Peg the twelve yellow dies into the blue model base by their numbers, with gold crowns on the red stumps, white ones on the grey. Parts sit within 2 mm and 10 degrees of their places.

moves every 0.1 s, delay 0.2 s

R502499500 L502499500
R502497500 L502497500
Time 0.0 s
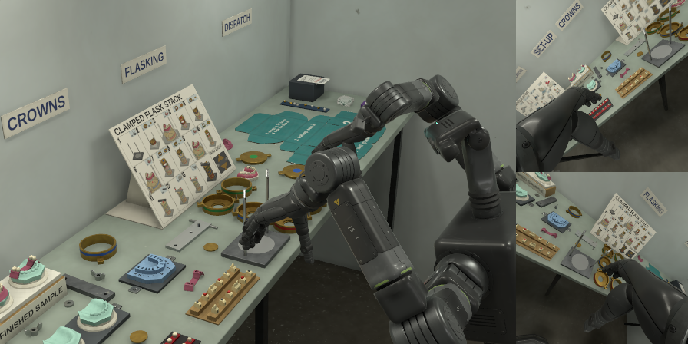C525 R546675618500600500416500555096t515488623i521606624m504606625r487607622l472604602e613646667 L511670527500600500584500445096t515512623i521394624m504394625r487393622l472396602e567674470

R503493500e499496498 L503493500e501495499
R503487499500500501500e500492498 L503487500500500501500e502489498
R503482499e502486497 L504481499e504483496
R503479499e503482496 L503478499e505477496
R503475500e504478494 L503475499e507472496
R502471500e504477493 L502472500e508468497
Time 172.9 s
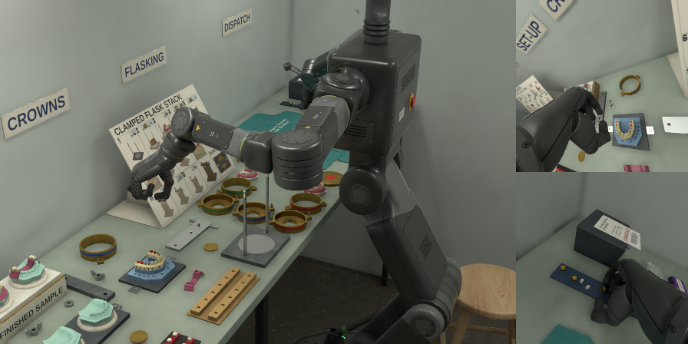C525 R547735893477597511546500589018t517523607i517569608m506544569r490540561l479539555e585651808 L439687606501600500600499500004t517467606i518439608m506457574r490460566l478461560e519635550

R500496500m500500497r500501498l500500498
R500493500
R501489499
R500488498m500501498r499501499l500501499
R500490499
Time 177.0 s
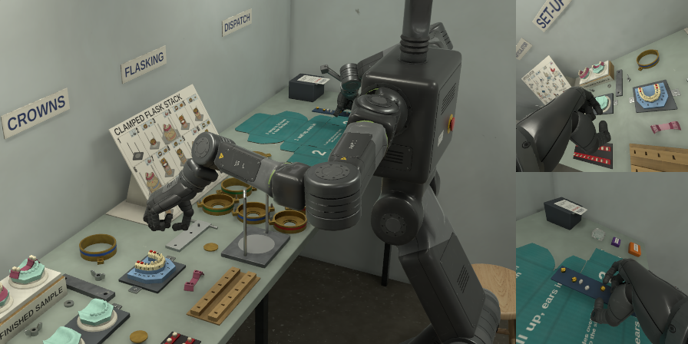C525 R576720831473595516549500587019t517523607i517569608m506545563r490544556l478542551e633636769 L454687568501600500600499498004t517467606i518439608m506457574r490460566l478461560e532635513

B467531497
B475523497
B484514498
B493506499
B499507500
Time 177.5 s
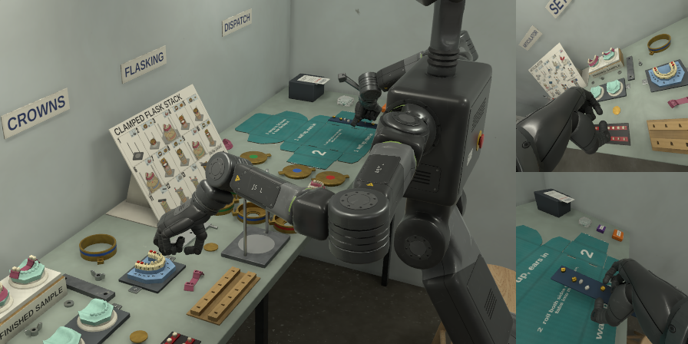C525 R587719807473595516550499587019t517523607i517569608m506545563r490544556l478542551e644636743 L462687546500600500600500497004t517467606i518439608m506457574r490460566l478461560e539635490

B501515498
B500528496
B499539495
B498549494
B498556493
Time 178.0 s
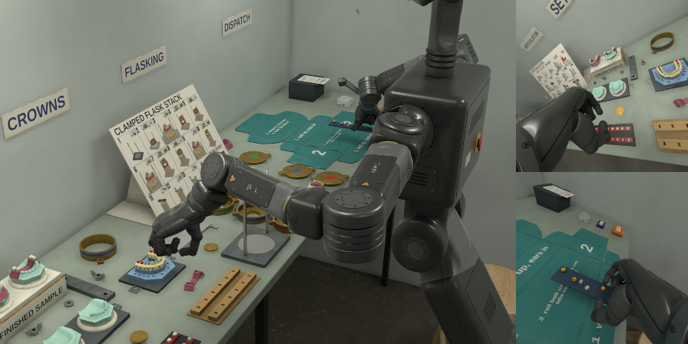C525 R586721802473595515551500586019t517523607i517569608m506545563r490544556l478542551e644636736 L458686543500600499600500496004t517467606i518439608m506457574r490460566l478461560e536635483

B499561492
B499564492
B499564492
B499562492
B499558492
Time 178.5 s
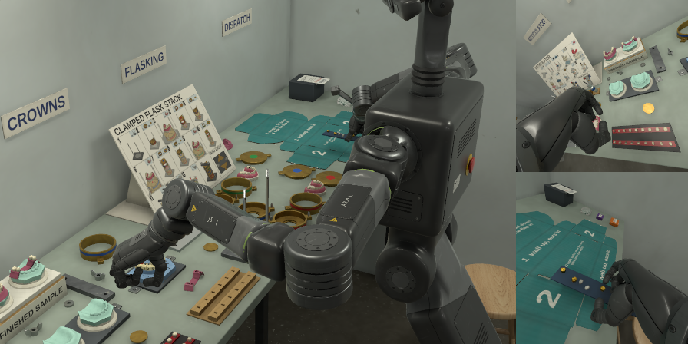C525 R577720774474595517553500585019t517523607i517569608m506545563r490544556l478542551e634636709 L443687517501600500600499493004t517467606i518439608m506457574r490460566l478461560e521635459

B499554493
Rt498505498 B499546494
B499536495
B500526496
B500515498
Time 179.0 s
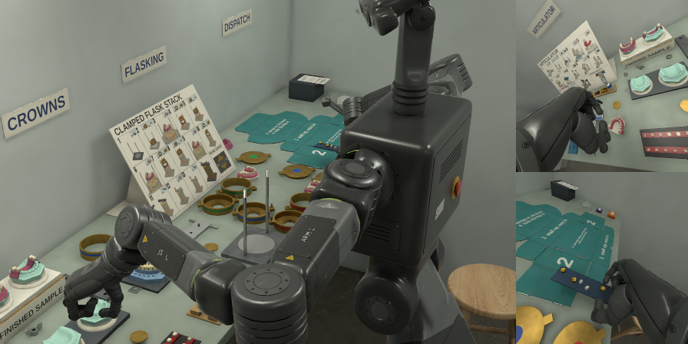C525 R568719749474595518555499584019t516523607i517569608m506545563r490544556l478542551e624636682 L428688495501600500600499491004t517467606i518439608m506457574r490460566l478461560e504635434

hold
hold
hold
hold
hold
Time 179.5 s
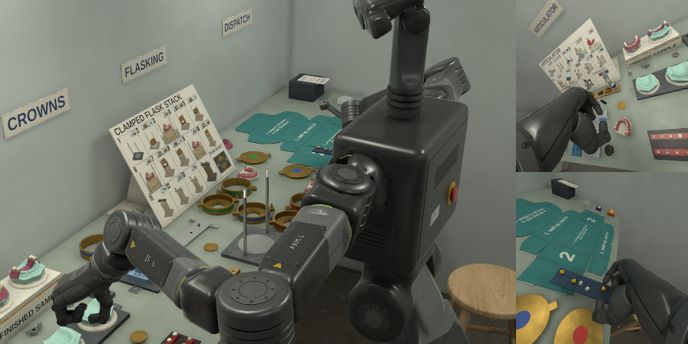C525 R567720745474595518555500583019t515523607i517569608m506545563r490544556l478542551e621636675 L425687493500600499600500490004t517467606i518439608m506457574r490460566l478461560e499635429

Rt501505498
hold
hold
hold
R499496500
